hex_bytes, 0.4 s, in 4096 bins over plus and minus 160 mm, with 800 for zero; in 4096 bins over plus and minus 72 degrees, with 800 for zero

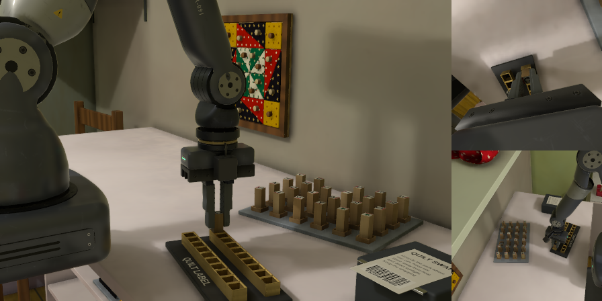R -11 301 846, 0 100 0, 93 0 37, 15. Base. Camera 351, 0 21 98, 100 -1 0

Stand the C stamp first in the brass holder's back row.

8037FF81F8027FD800B5A800800800
